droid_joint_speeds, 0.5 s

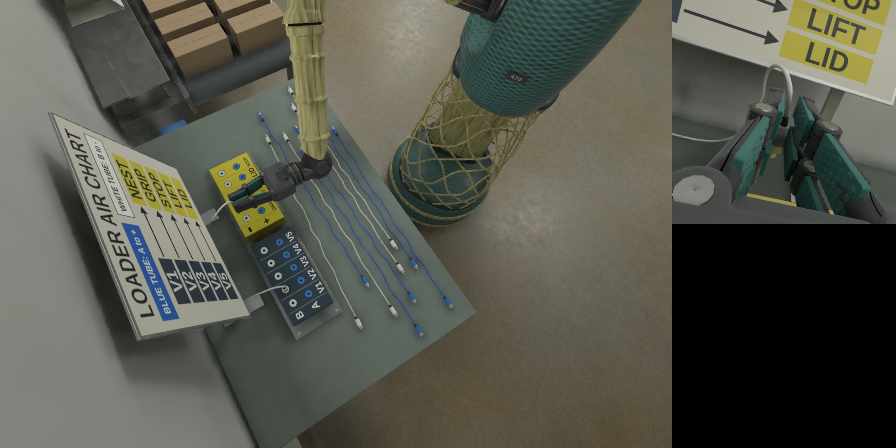R joints 125 39 16 104 7 76 143, 899 -519 994, 84 -54 0, -54 -84 1, 12. Torso joints 609. Base. Camera 1116 -165 1809, -32 -12 -94, -45 89 4

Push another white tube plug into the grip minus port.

[-0.18, -0.02, 0.02, -0.03, -0.06, 0.10, 0.10, 1.00, 0.000, 0.000, 0.000, 0.000]
